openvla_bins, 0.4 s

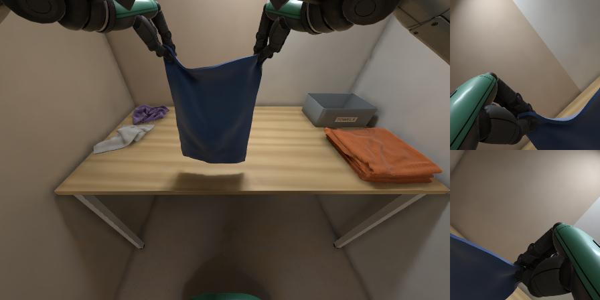R 84 -223 352, -20 25 95, -28 -94 19, 0, tips 16 43 123, 23 52 126, 5 47 125, -13 47 122, -28 49 109. L -133 -227 352, 20 25 95, -28 94 -19, 0, tips 17 -42 125, 23 -53 127, 6 -50 126, -13 -47 122, -28 -49 110. Base. Head 0 34. Camera 506, 0 -75 -66

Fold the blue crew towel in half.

128 128 128 128 128 128 0 128 128 128 128 128 128 128 128 128 128 128 128 128 128 128 128 128 128 128 128 128 0 128 128 128 128 128 128 128 128 128 128 128 128 128 128 128 128 128 128 128 128
